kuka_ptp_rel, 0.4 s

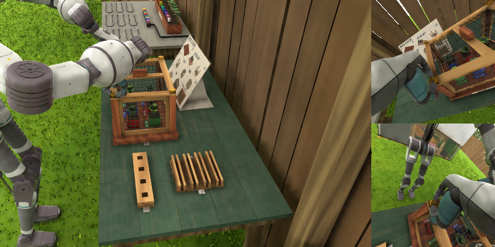R joints 78 49 -81 99 114 -88 -92, 540 -176 248, -1 0 -100, -77 64 1, 9, tips 24 36 132, 26 78 135, 9 54 85. L joints 63 57 -73 132 32 -86 79, 538 176 250, 0 0 -100, -99 -11 0, 9, tips 24 -36 133, 26 -77 135, 9 -54 84. Torso joints 564. Base. Camera 576 -1374 939, 18 80 -58, 98 -20 3

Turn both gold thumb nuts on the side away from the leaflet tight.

R: PTP_REL {A1 -3.20, A2 9.15, A3 1.60, A4 8.90, A5 -6.35, A6 23.04, A7 32.12}
R: GRIP(0.0)
R: SET_middle({middle_x 0.0, middle_y 1.1, middle_z -4.3})
L: PTP_REL {A1 2.43, A2 6.02, A3 -1.51, A4 -3.83, A5 14.26, A6 24.28, A7 -34.48}
L: GRIP(0.0)
L: SET_middle({middle_x 0.0, middle_y -0.9, middle_z -4.2})
